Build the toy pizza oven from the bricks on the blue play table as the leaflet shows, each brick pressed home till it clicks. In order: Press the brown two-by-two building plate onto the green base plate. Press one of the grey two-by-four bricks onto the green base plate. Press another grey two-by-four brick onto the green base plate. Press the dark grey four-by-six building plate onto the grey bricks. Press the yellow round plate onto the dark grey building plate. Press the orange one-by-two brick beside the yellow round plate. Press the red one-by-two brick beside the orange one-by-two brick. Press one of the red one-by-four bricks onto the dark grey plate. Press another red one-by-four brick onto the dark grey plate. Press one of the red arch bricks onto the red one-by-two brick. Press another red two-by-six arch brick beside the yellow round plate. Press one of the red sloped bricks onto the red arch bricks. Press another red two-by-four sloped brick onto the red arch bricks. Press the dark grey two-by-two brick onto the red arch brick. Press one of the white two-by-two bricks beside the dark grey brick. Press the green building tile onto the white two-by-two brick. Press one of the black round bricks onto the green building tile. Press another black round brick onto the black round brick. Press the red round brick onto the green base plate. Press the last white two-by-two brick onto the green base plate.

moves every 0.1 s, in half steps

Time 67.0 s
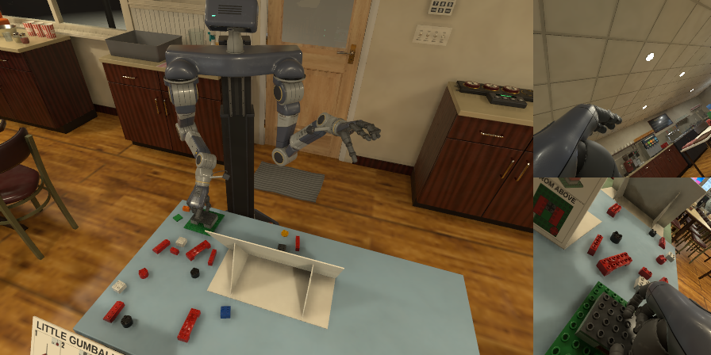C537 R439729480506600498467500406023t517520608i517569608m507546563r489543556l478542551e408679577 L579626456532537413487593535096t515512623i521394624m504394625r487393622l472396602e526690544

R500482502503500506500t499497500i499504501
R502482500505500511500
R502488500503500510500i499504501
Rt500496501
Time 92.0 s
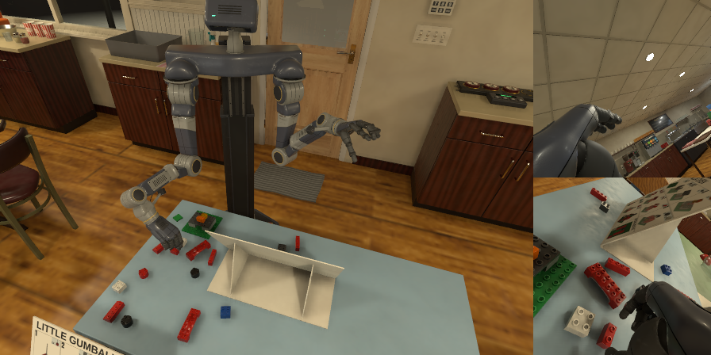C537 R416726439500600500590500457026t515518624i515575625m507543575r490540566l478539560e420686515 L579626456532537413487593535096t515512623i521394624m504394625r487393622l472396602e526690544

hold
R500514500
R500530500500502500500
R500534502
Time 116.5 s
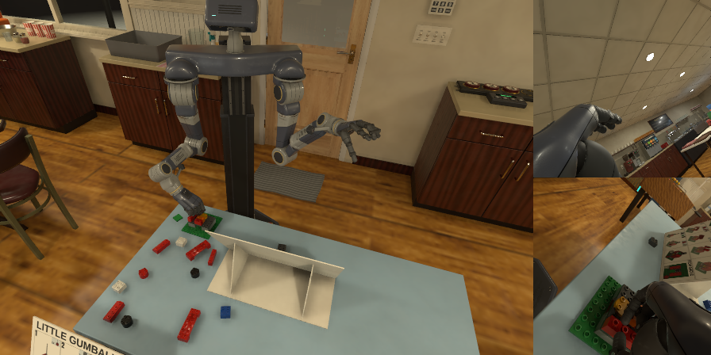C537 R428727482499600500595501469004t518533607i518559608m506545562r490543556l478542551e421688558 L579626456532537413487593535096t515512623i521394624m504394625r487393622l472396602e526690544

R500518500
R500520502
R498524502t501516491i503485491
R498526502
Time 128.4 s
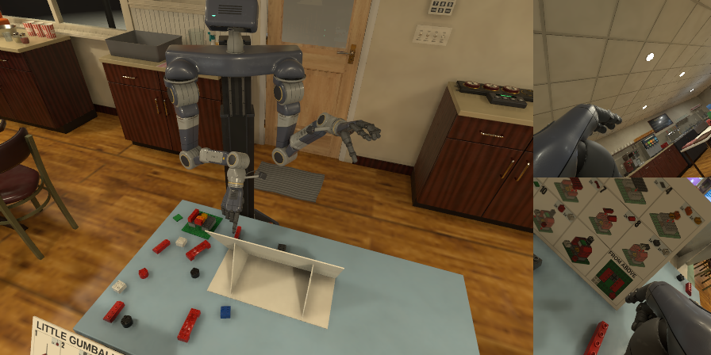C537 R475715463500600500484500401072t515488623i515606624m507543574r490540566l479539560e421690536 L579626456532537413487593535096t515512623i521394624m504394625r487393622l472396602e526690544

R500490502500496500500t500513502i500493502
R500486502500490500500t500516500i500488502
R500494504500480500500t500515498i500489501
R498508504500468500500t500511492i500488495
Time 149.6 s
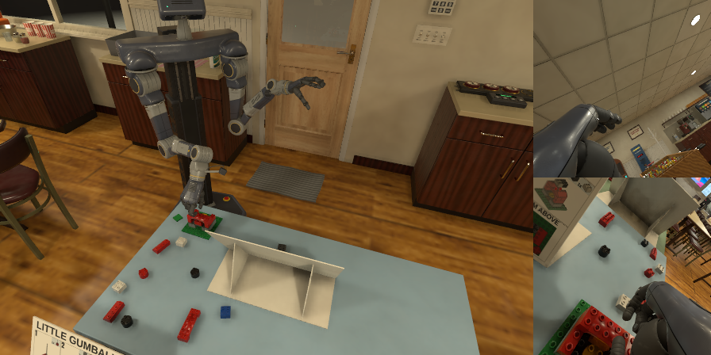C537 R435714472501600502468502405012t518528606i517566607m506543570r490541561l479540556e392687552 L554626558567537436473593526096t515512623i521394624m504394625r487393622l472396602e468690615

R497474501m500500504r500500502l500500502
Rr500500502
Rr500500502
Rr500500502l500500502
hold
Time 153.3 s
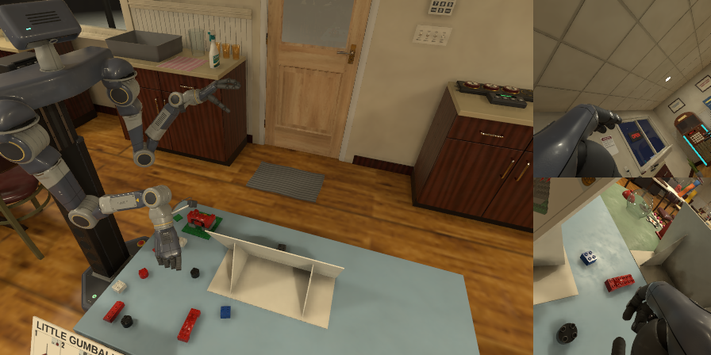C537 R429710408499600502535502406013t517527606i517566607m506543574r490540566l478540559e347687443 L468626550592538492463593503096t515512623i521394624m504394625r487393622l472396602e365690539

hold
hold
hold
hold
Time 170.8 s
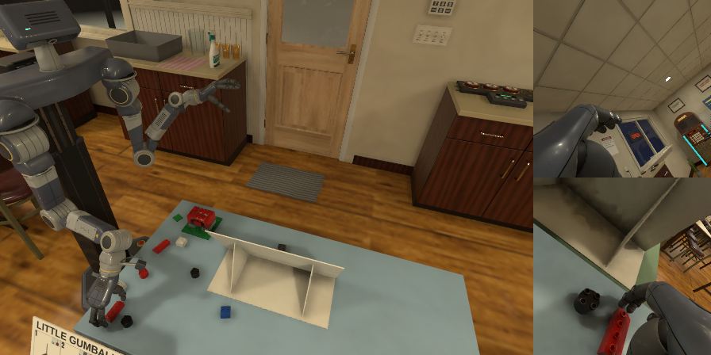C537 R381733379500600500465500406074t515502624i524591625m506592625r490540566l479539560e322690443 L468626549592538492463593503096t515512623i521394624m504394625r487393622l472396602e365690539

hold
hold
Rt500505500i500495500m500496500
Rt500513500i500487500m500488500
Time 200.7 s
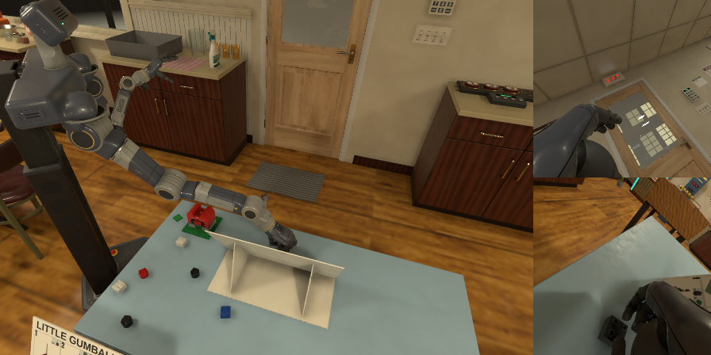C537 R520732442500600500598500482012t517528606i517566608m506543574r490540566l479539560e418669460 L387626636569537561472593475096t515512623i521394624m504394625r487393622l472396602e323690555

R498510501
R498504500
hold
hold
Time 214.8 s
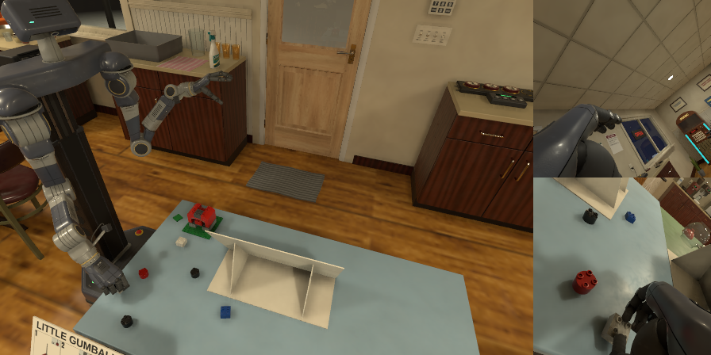C537 R377734400500600500589500453008t518530606i518564607m506543574r490540566l479539560e307689471 L458626570592537492463593503096t515512623i521394624m504394625r487393622l472396602e355690560

Rt500507497i501492497
Rm500500497r500500497
Rt500508497i501492497m500500497r500500497l501500497
Rm500500497
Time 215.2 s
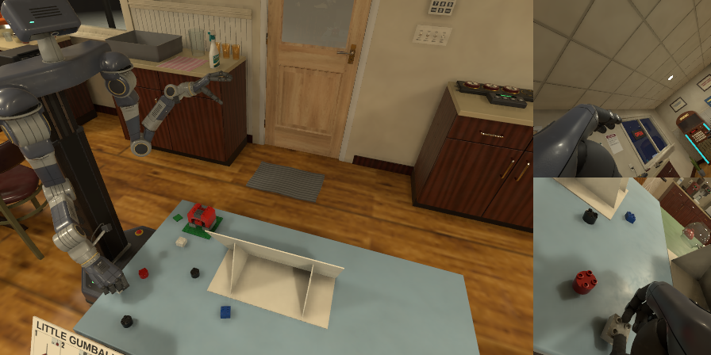C537 R377734400500600500589500453007t518531606i518562608m506543570r490540562l479539556e307689471 L458626570592537492463593503096t515512623i521394624m504394625r487393622l472396602e355690560

Rt501508497m500500497r500500497
Ri502491496m500500497r500500497l500500498
hold
Rm500500497r500501497l500501498
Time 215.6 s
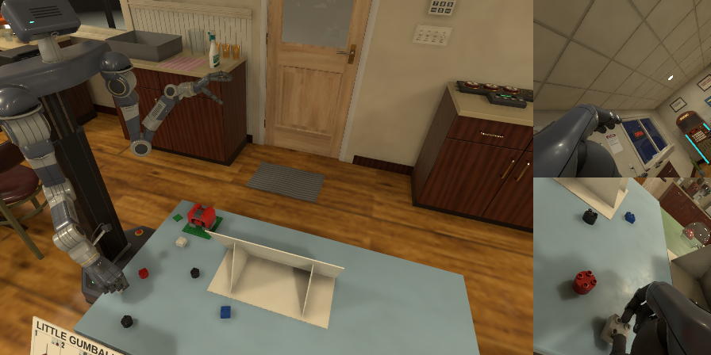C537 R377734400500600500589500453007t518530607i518562608m506543567r490540559l479539553e307689471 L458626570592537492463593503096t515512623i521394624m504394625r487393622l472396602e355690560

R498496501
R500478504500494500500
R507458512500488500500t500506497i501494497m500501498r500501499l500501499
R527454535500476500500t500504498i500496498r499502499
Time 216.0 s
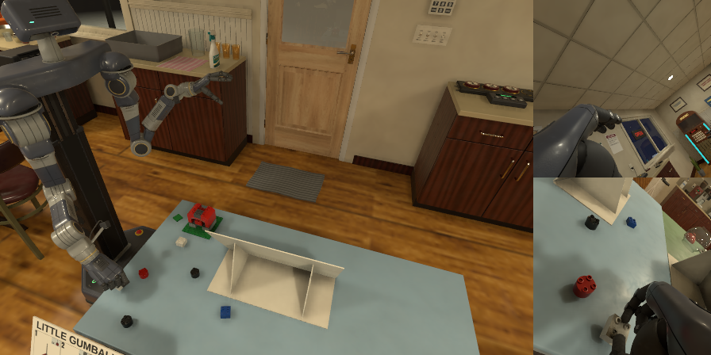C537 R378729401500600500590500457007t518530607i518562608m506544564r490541557l479540552e308689471 L458626570592537492463593503096t515512623i521394624m504394625r487393622l472396602e355690560

R547460560500462500500m500501500r499502500l500501500
R555468574500454500500
R559472579502452499500i501495498
R560472578502450499500t500505498
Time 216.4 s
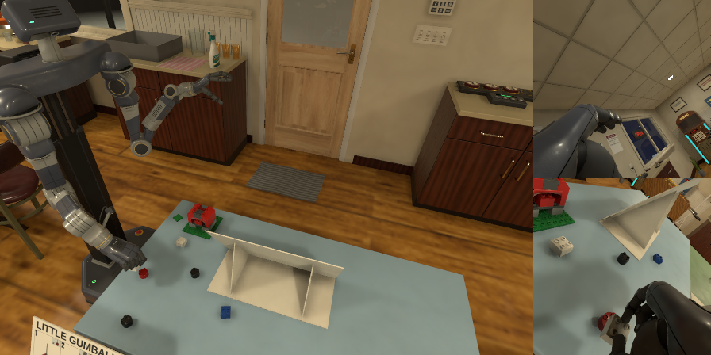C537 R390722416500600500599500489008t518530607i518562608m506545564r490543557l478541552e310690468 L458626570592537492463593503096t515512623i521394624m504394625r487393622l472396602e355690560

R561474580500450500500t500506497i501494497m500500499r500500499
R560474581500452500500i501493497l500500499
R560474581502452499500r500501499
R559474579502450499500t500507497
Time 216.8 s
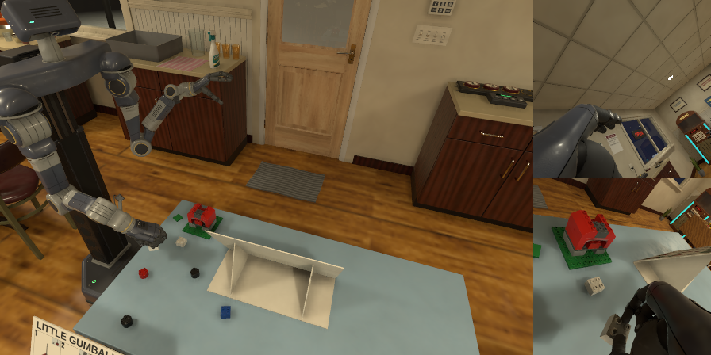C537 R403716434500600500596500526008t518530607i518562608m506545563r490543556l478541551e318690462 L458626570592537492463593503096t515512623i521394624m504394625r487393622l472396602e355690560

R559474579502450499500t500508496i501492496
R560474581502452499500
R560474581500452500500i502491496
R559474579500452500500t501509496
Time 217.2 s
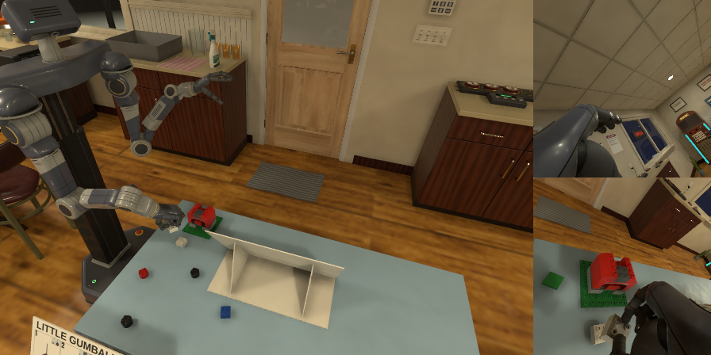C537 R417711452499600500580501560008t518531607i518562608m506545563r490543556l478541551e332688456 L458626570592537492463593503096t515512623i521394624m504394625r487393622l472396602e355690560

R560476581502452499500
R561480580502452499500
R559484579502452499500i501491495
R556490576501456497500
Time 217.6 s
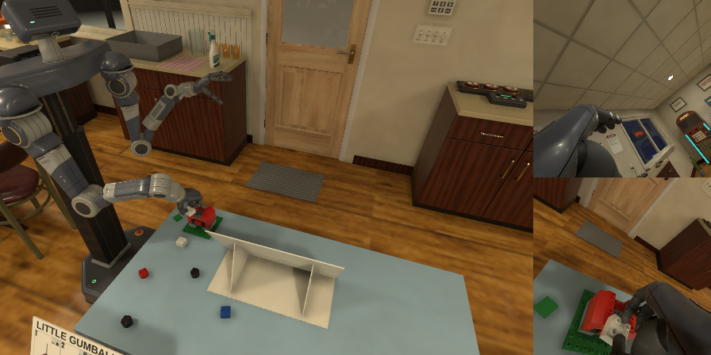C537 R431707469499600500552501585008t518531607i518562609m506545563r490543556l478541551e349681452 L458626570592538492463593503096t515512623i521394624m504394625r487393622l472396602e355690560

R549496568501460497500
R533508545502472499500
R518518524500484500500
R505512508
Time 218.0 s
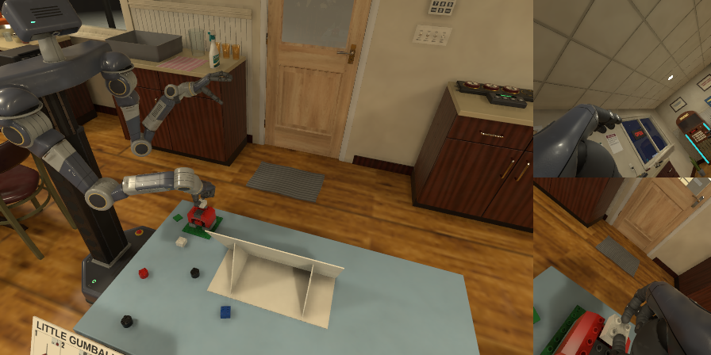C537 R439708480499600500532501595008t518531607i518562608m506545563r490543556l478541551e361674453 L458626571592538492463593503096t515512623i521394624m504394625r487393622l472396602e355690560

hold
hold
R499500498
hold
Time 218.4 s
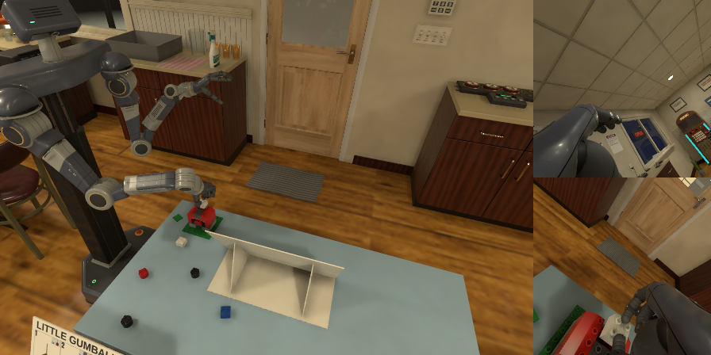C537 R439709480500600500531501595008t518531607i518562608m506545563r490543556l478541551e361674453 L458626571592537492463593503096t515512623i521394624m504394625r487393622l472396602e355690560

R497500499502500499500
R498500501502498499500
R498502501
R498506501501498497500
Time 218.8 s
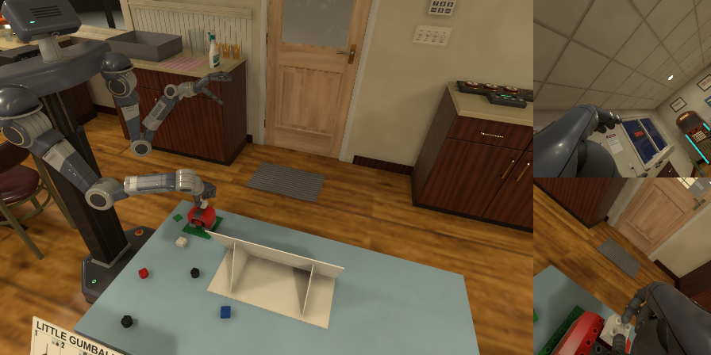C537 R440709480500600500531500595008t518531607i518562608m506545563r490543556l478541551e361674453 L458626571592537492463593503096t515512623i521394624m504394625r487393622l472396602e355690560

R498510501
R497510499500500500500
R497508499
hold
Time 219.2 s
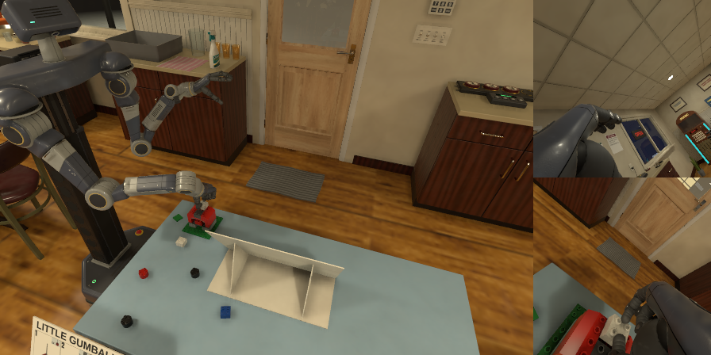C537 R440712480500600500530499595008t518531607i518562608m506545563r490543556l478541551e360675454 L458626571592537492463593503096t515512623i521394624m504394625r487393622l472396602e355690560

hold
R497500499
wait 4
R499498498
hold
R497498499
hold
hold
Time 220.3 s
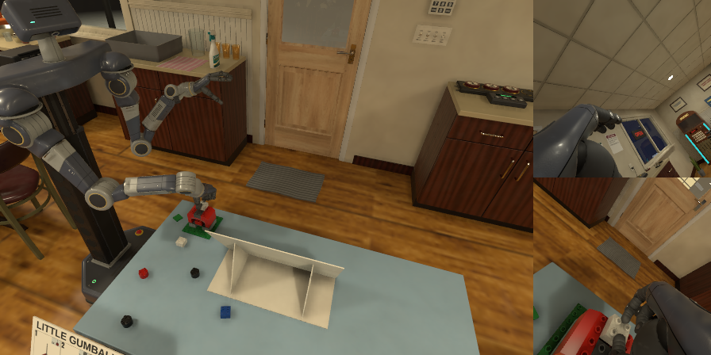C537 R440712480500600500530499595008t518531607i518562608m506545563r490543556l478541551e360675453 L458626571592537492463593503096t515512623i521394624m504394625r487393622l472396602e355690560

R496508498
R496516498
R498514497
R498506497
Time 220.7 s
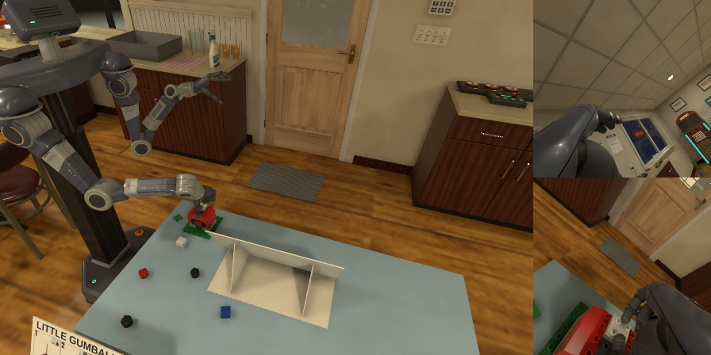C537 R439714480500600500530500595008t518531607i518562608m506545563r490543556l478541551e360675453 L458626571592538492463593503096t515512623i521394624m504394625r487393622l472396602e355690560

R498504497
R497504499
R497506499
R497510499
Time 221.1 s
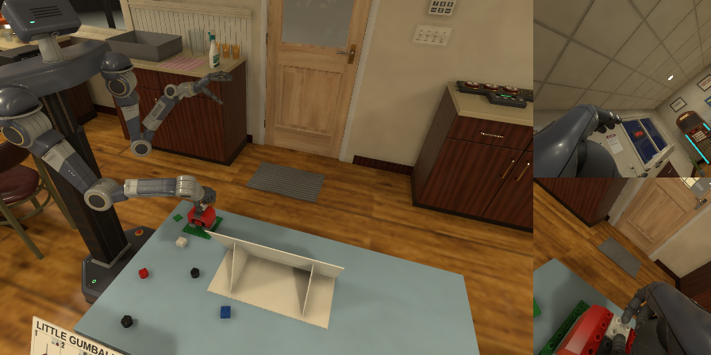C537 R439715480501600500530499595008t518530607i518562608m506545563r490543556l478541551e359675453 L458626571592537492463593503096t515512623i521394624m504394625r487393622l472396602e355690560

R497514499
R497518499
hold
hold
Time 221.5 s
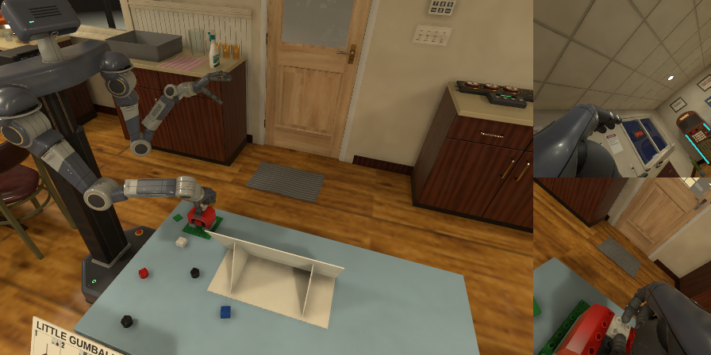C537 R439716480501600501530499595008t518531606i518562608m506545563r490543556l478541551e359675453 L457625571592537492463593503096t515512623i521394624m504394625r487393622l472396602e355690560

R497508499t500504499i501495498
R497500499t500500501i500499500
Rt500498500i500501500
R497498499t500496501i500503500
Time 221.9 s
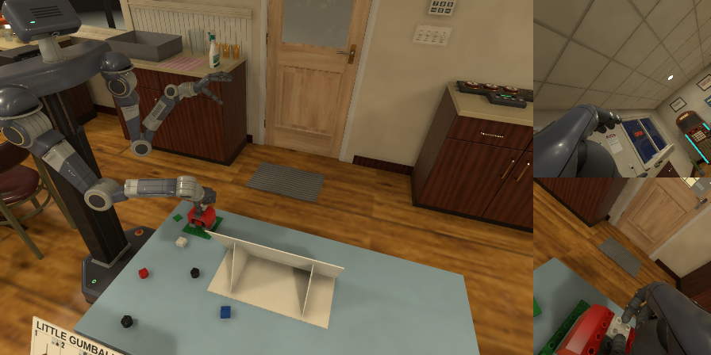C537 R439716480500600500530500595009t518530606i518562608m506545563r490543556l478541551e359675453 L458626571592538492463593503096t515512623i521394624m504394625r487393622l472396602e355690560

R497490499
R497484499t499504500i500495500m500499511r500497510l501498509
Ri500495500
Ri501495500
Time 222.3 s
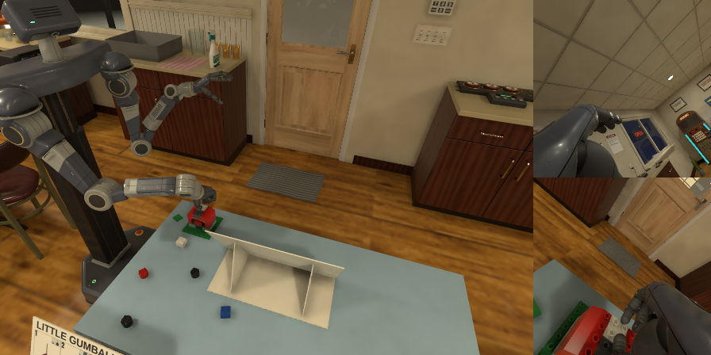C537 R439714480500600500530500595004t517532607i518560608m506543573r490540565l479539559e360675453 L458626571592537492463593503096t515512623i521394624m504394625r487393622l472396602e355690560

Rt500503500i501496500
Rt500502500
hold
Rt500503500
R497502499t500501500
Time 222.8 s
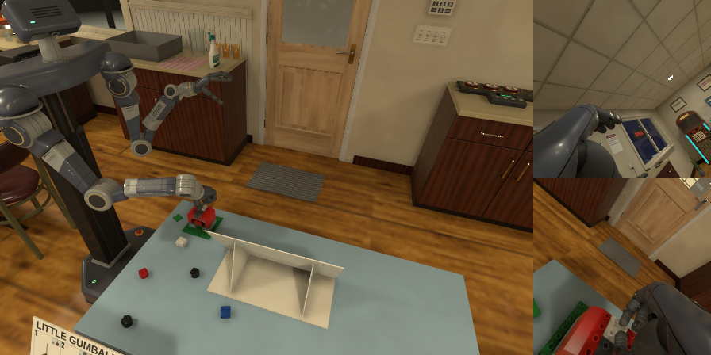C537 R439714480500600500530499595000t517535607i519557608m506544574r490540566l479539560e360675453 L458626571592537492463593503096t515512623i521394624m504394625r487393622l472396602e355690560

R497506499t501503498i501495498m500500499r500500499l500500499
R497510499t500501500i499500500m500500501r501500500l500499500
R500512500t500503498i500497498m500500499r500500499l500500499
R497514499t500501501i499503501m500500501r500500501l501500500
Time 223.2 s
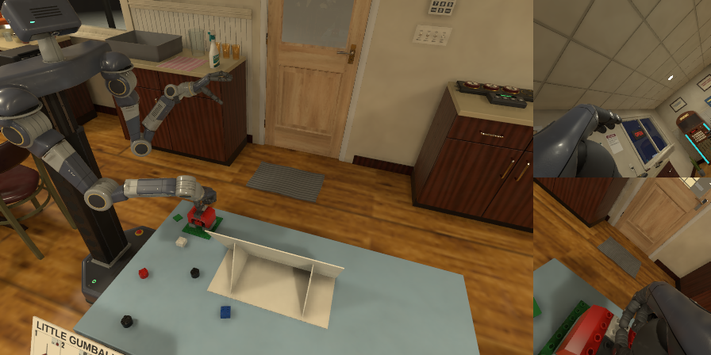C537 R439715480501600501530499595000t518537606i519554607m506544574r490540566l479539559e359675453 L458626571592537492463593503096t515512623i521394624m504394625r487393622l472396602e355690560

R497520499t500500501
R496524498t500499502i499504503
R497526499t500498502i499504503
R497528499t500501500i499500501m500500499r500500499l500500499
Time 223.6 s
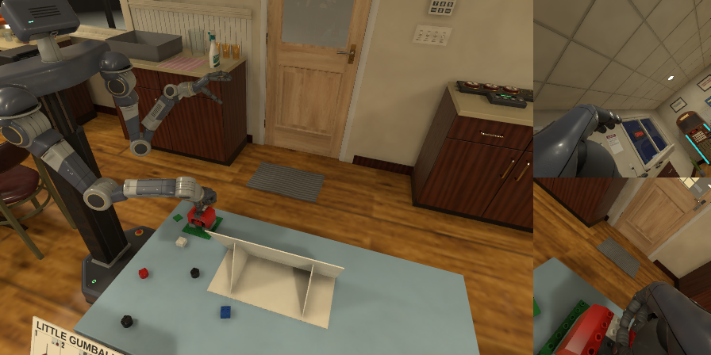C537 R440716480502600501530499595000t518539604i519553605m506543574r490540566l479539559e359675453 L457625571592537492463593503096t515512623i521394624m504394625r487393622l472396602e355690560

Rt500504499i500497500m500500497r500500497l500500497
Rt501508497i501494499
Rt502509496i501493498m500500497r500500497
R495522496t502509497i501493499m500500498r500500498l500500498
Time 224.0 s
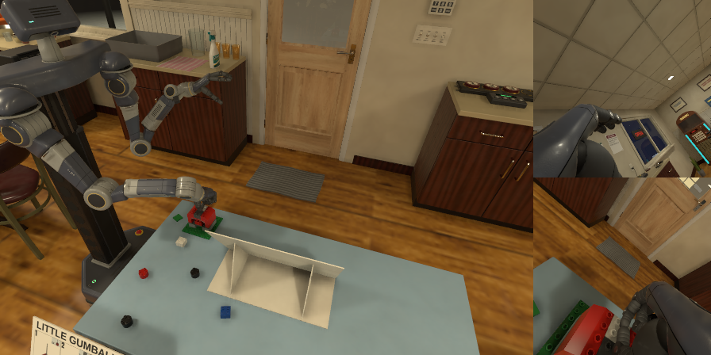C537 R440716480502600501530498595000t518540603i520552603m507544572r490540564l479539557e360675454 L457626571592537492463593503096t515512623i521394624m504394625r487393622l472396602e355690560

R495506496t501505499i500497501m500500499r500500499l500500499
R493488497t500497502i499504503m500500502r500500502l500500502
R489470497498502501500t500491504i499509503
R478454502500506500500t500493503i499508503l500500503
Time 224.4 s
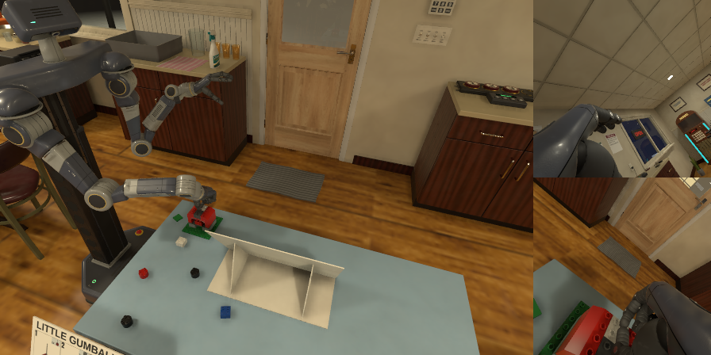C537 R439713480500600500531499595000t518538605i519555606m507544572r490540564l479539558e359676453 L458626570592538492462593503096t515512623i521394624m504394625r487393622l472396602e355690560

R445460511500514500500t499488502i498513502m500500502r500500502
R417478514500522500500t499484500i498516500
R405504517500526500500t499487500i498514500
R406528516498526501500t499491501
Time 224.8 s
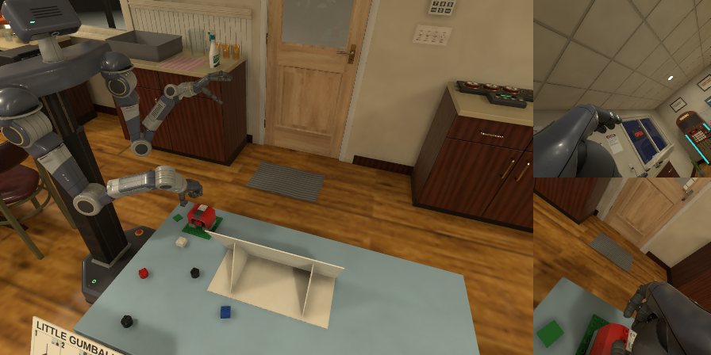C537 R424709482501600500545499589022t517521607i517573607m507544574r490540566l479539559e343684456 L457625571592537492463593503096t515512623i521394624m504394625r487393622l472396602e355690560

R423556513499526503500t499497500
R443578510501526502500
R460586508500524500500
R473582505500522500500
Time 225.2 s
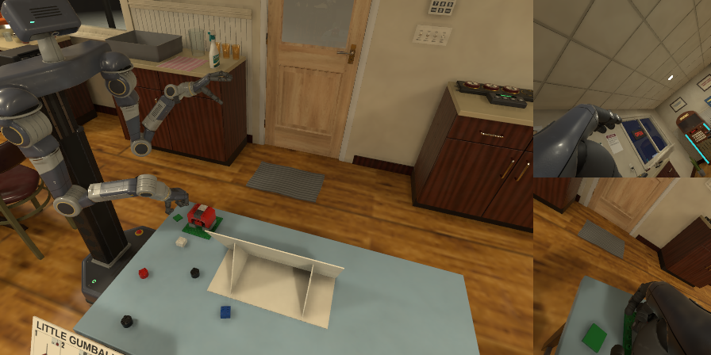C537 R410724485500600500561500579026t516519607i516575608m507544574r490540566l479539559e322690460 L458626571592537492463593503096t515512623i521394624m504394625r487393622l472396602e355690560

R485564502500516500500
R493544500500510500500
R497522499
hold
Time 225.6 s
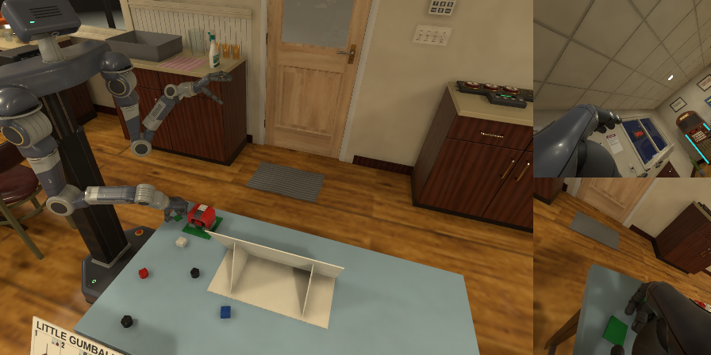C537 R408735485500600500568500573026t516519607i516575608m507544574r490540566l479539559e317690461 L458626571592537492463593503096t515512623i521394624m504394625r487393622l472396602e355690560

hold
hold
R498508501
R498518501
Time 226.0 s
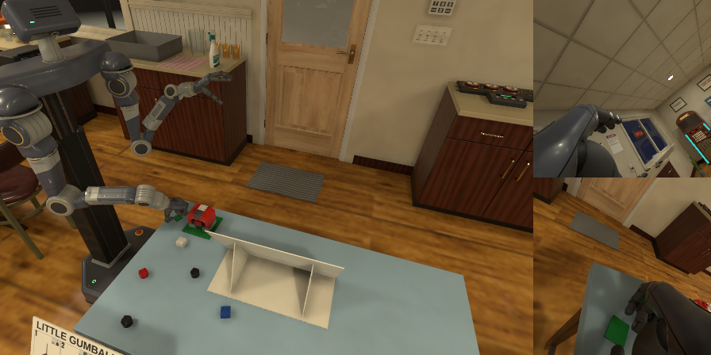C537 R408736485500600500568500573026t516519607i516575608m507544574r490540566l479539559e317690461 L458626571592537492463593503096t515512623i521394624m504394625r487393622l472396602e355690560

R498520501
R497516499499500498500
R499508498
hold
hold
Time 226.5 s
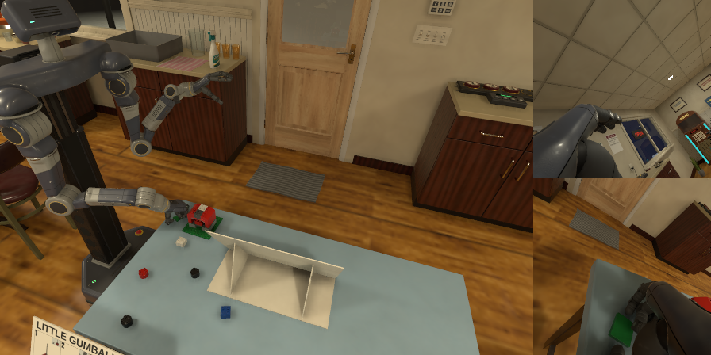C537 R408739485501600500568500573026t516519607i516575607m507544574r490540566l479539559e316690462 L458626571592537492463593503096t515512623i521394624m504394625r487393622l472396602e355690560

Rt501504500i500496501
Rt502509500i501492501
R497502499t500503499i500497499
Rt500506498i501495498m500500497r500500498l500500498
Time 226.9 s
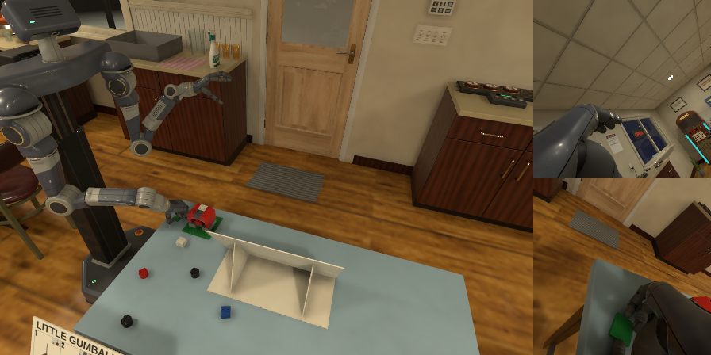C537 R409739485501600500568500573018t517524606i517570607m507544574r490540566l479539559e316690462 L458626571592538492463593503096t515512623i521394624m504394625r487393622l472396602e355690560

Rt500508497i501492497r500500497l501500497
Rt501509497i501491497m500500497
Rt501509498i501491498m500500497r500500497l501501497
Rt501510497i501490497m500500497r500500497
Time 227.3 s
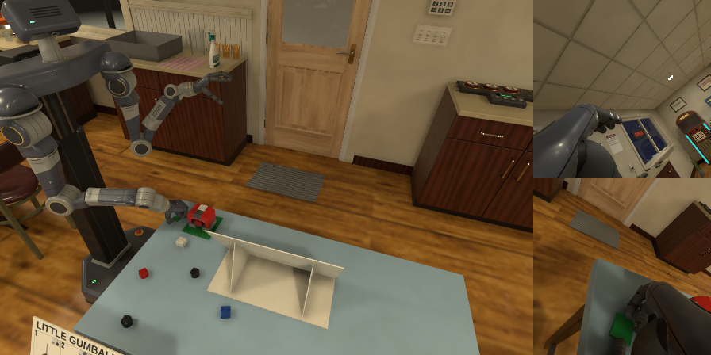C537 R408739485500600500568500573015t517526606i517569607m507544570r490540562l479540555e316690462 L458626571592537492463593503096t515512623i521394624m504394625r487393622l472396602e355690560

Rm500500497l500500498
Ri502490496m500500497r500500497l500500498
Rm500500497l500500498
R500498500
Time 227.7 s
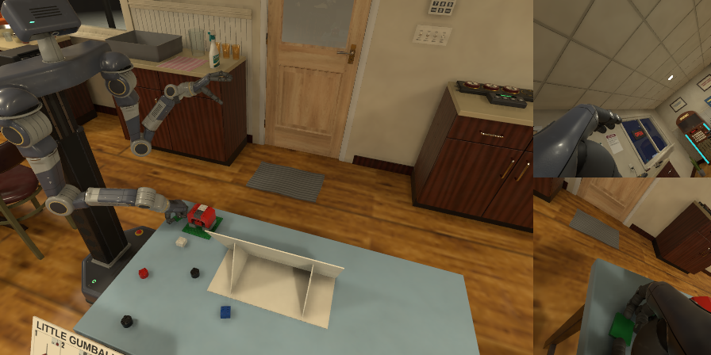C537 R408739485500600500568500573015t517526606i517569607m507544566r490540559l479540553e316690462 L458626571592537492463593503096t515512623i521394624m504394625r487393622l472396602e355690560

R500478500500506500500m500500497r500501498l500501498
R500454500500516500500
R504434500502532499500
R511422498500546500500m500501499r499501499l500501499
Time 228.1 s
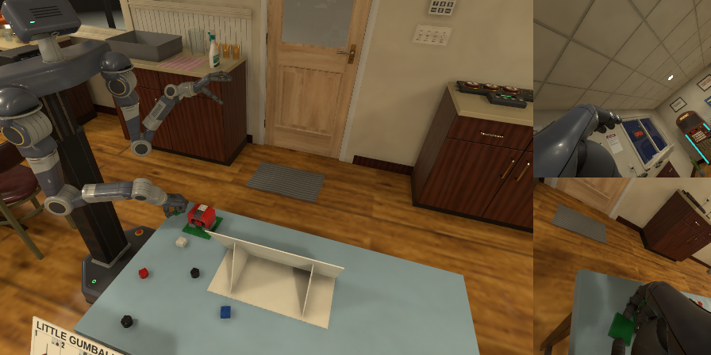C537 R410728485500600500580500560015t517526606i518568607m507544563r491541557l478541551e315690462 L458626571592537492463593503096t515512623i521394624m504394625r487393622l472396602e355690560

R518416496500554500500
R529418494500558500500
R542428492500560500500r500502499
R559442489500560500500
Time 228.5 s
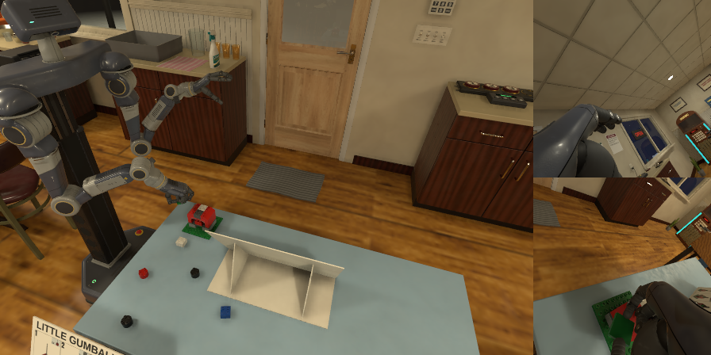C537 R418711483500600500598500520015t517526606i518568607m507545563r490542556l478542551e321690461 L458626571592537492463593503096t515512623i521394624m504394625r487393622l472396602e355690560

R571462486500560500500
R578482485500558500500
R576502486499554498500
R565516488499548498500
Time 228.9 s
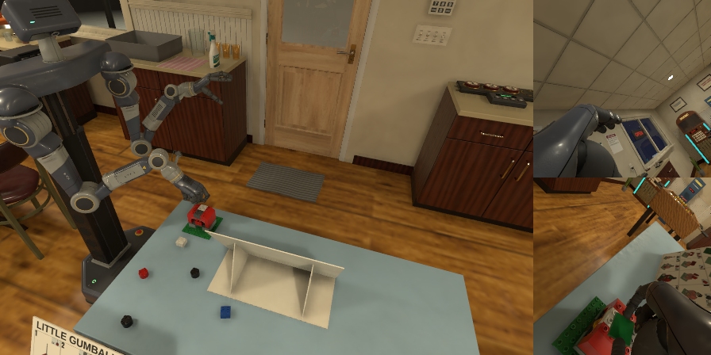C537 R435709480500600499597500478015t517526606i518568607m507545563r490543556l478542551e338687462 L458626571592538492463593503096t515512623i521394624m504394625r487393622l472396602e355690560

R540526492500536500500
R516530495500524500500
R503520498501512497500
hold
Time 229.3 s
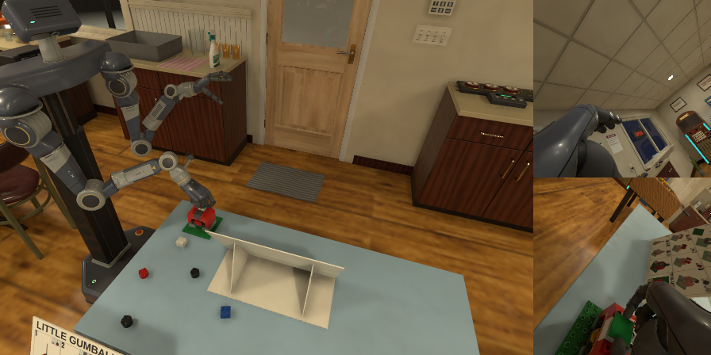C537 R439714479500600499593499463015t517526606i518568607m507545563r490543556l478542551e343685464 L458626571592537492463593503096t515512623i521394624m504394625r487393622l472396602e355690560

hold
hold
R496502498507498500500
R495502496512498500500
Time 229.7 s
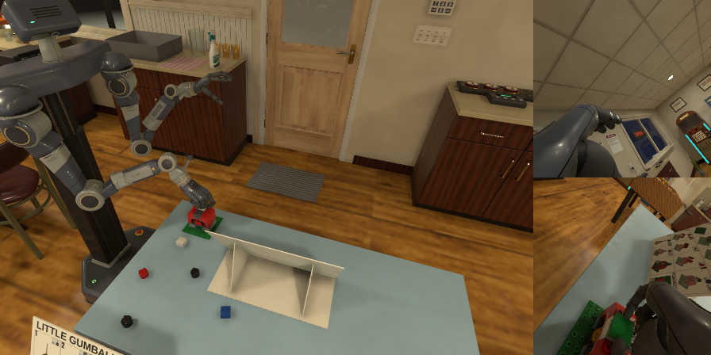C537 R439714479500600502593500464015t517526606i518568607m507545563r490543556l478542551e342685463 L458626571592538492463593503096t515512623i521394624m504394625r487393622l472396602e355690560

R496504498509500499500
R497504499
R497504499
R497504499
